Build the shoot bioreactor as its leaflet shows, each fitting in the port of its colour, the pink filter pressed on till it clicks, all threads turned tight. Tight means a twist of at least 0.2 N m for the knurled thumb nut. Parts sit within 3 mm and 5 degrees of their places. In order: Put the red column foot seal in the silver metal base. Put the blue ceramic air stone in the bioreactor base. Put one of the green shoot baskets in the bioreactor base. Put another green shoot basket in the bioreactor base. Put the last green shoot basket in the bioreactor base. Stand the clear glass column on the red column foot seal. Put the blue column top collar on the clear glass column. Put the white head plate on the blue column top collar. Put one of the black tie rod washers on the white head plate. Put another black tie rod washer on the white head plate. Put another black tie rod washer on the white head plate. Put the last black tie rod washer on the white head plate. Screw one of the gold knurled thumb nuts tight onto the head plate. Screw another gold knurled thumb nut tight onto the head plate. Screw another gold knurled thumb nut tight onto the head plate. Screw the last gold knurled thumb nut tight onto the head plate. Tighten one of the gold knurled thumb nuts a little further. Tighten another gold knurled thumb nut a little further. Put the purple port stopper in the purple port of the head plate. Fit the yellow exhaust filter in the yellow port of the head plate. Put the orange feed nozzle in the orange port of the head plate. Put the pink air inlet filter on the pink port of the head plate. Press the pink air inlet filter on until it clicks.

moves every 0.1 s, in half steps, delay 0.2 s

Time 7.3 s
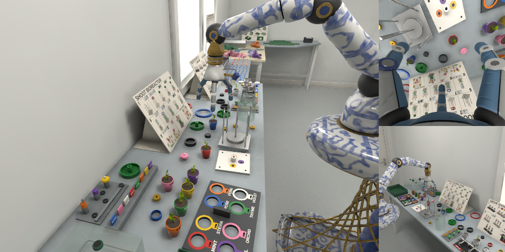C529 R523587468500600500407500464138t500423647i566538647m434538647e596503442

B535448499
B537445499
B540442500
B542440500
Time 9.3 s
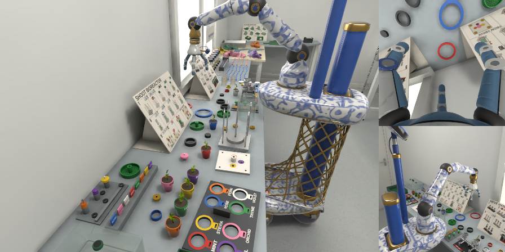C529 R508587588500600500406500465138t500423647i566538647m434538647e581503561

hold
hold
hold
R491526505
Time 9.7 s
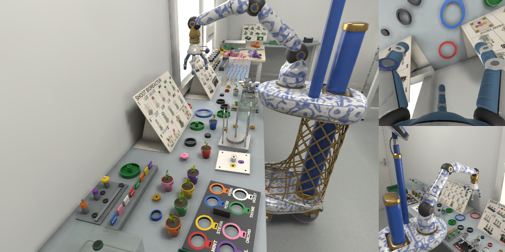C529 R507587588500600500406500465138t500423647i566538647m434538647e581503562

R480554509
R468584513
R463602516
R466614514
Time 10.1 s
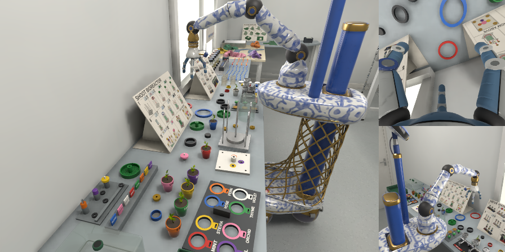C529 R505594590501600500406500465138t500423647i566538647m433538647e578506563

R473618513
R485618506
R494612501
R498592501
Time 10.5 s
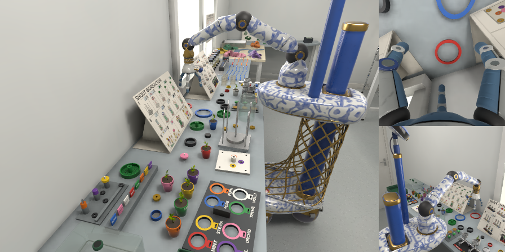C529 R498621592501600500407501465138t500423647i566538647m433538647e567524567

R500566500
R500534500
hold
hold
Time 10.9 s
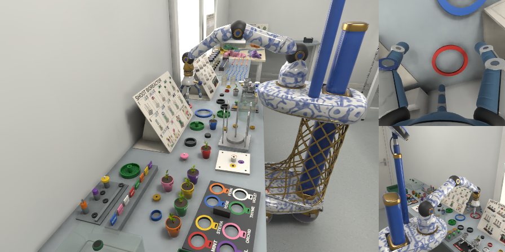C529 R498635592501600500407501464138t500423647i566538647m433538647e564531568

hold
hold
R494516510
R490532519
R492542518
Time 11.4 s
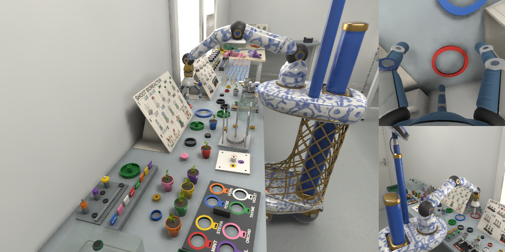C529 R497636593500600500407500464138t500423647i566538647m433538647e563533568

R496538509499502503500
R499532503
R500524500e494516494
R500514500
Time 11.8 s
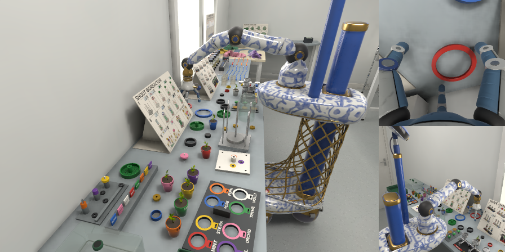C529 R496644595500600500406500465138t500423647i566538647m433538647e561540571

hold
hold
Rt500503500i498499500m502499500
Rt500505500i496498500m504498500
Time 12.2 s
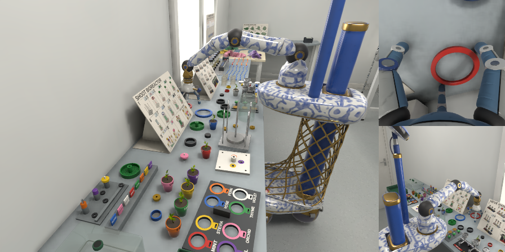C529 R496646595499600500406499465135t500424647i565538647m435538647e561541570

Rt500505500
Rt500504500i497498500m503498500
Ri497498500m503498500
Rt500502500i497498500m503498500
Rt500503500i497498500m503498500
Rt500503500i501501500m499501500
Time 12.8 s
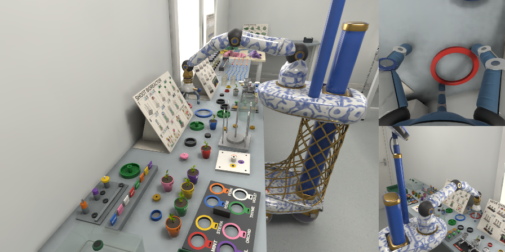C529 R496646595499600500406499465124t500430647i561535647m439534647e561541570

Rt500503500i501501500
Rt500503500
Rt500503500
Rt500503500
hold
Rt500502500
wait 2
Rt500501500
Rt500499500i497499500m502499500
Rt500502501i492496502m507496502
Rt500507501i488493502m512493502
Ri488493502m513493502
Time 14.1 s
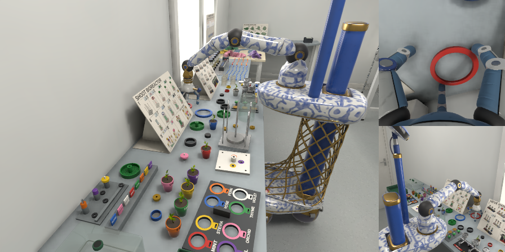C529 R496646595499600500406499465121t500435647i561535647m439535647e561541570

hold
hold
hold
hold
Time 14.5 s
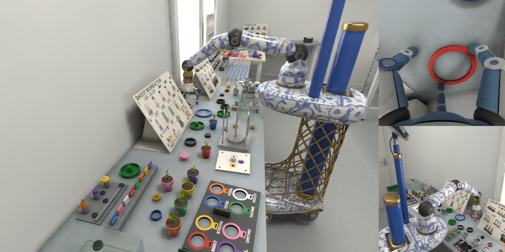C529 R496646595500600500406500465112t500441647i559530648m441531648e561541570

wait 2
R500472500
R499438498
R501402497t500501500
R504382495
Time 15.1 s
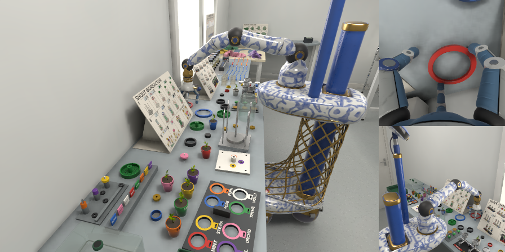C529 R496640595499600500406499465111t500442648i559530648m441531648e562537569

R507398492m511497501
R505446493
R501486497
hold
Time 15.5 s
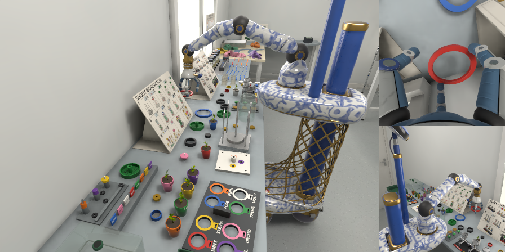C529 R497622594499600500406499465111t500443647i559530648m441530648e566526568

R501500502500502500500
hold
hold
hold
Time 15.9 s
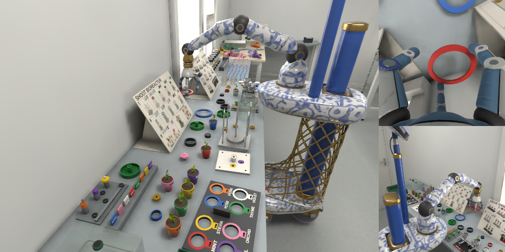C529 R497622594499600500406499466111t500443647i559530648m441530648e566525568

R505464493500502500500
R513426482501504502500
R525400462502508504500
R535400442503514505500
R546418421501520506500
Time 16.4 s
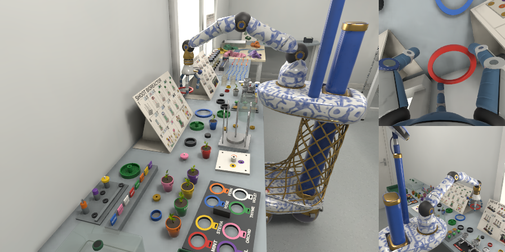C529 R499612592498600500405498468111t500443647i559530648m441530648e571515564

R558442405501524506500
R565462394502524508500
R568474390502526508500
R569478388500526509500
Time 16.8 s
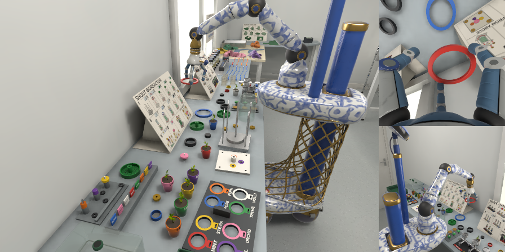C529 R509597575493600502402493482111t500443647i559530648m441530648e586498552

R567480389499526510500e581456447
R567480389499526510500
R567480389499526510500
R568480390499526510500
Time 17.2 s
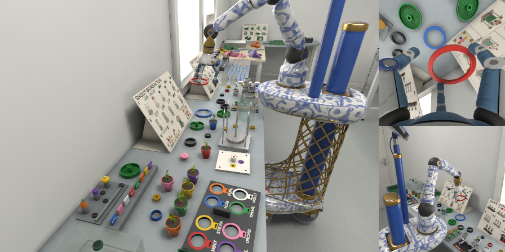C529 R522593552485599505401485501111t500443647i559530648m441530648e603488541

R568480390499526510500
R566482391499524510500
R563484398498524508500
R551488418498520508500
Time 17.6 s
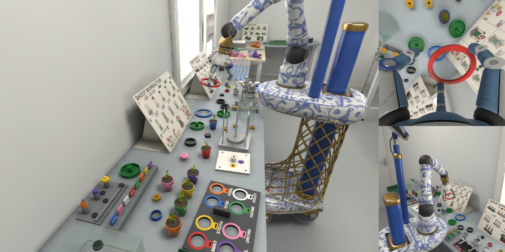C529 R536589529478597507404477519111t500443647i559530648m441530648e618483537

R537492441497514506500
R520496469
hold
hold
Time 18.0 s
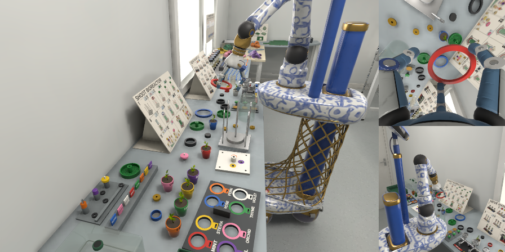C529 R545587514473596509409472530111t500443647i559530648m441530648e625482535

R500500500
R500500500500502500500
B499501500
R500500500500500500500 B495505500
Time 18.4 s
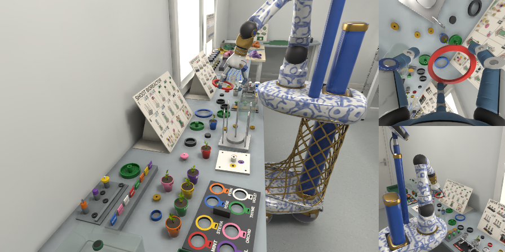C529 R546587513474596508409472531111t500443647i559530648m441530648e624482535

B488510501
B481515501
B475520501
B472523501
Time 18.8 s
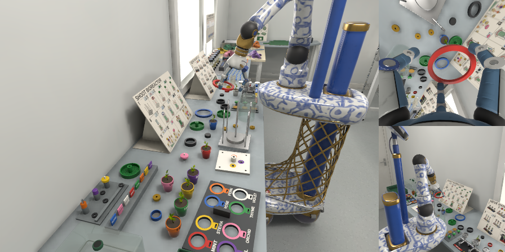C529 R547587509474596508409473531111t500443647i559530648m441530648e627482530

B470525501
B469526501
B469525501
B472523502
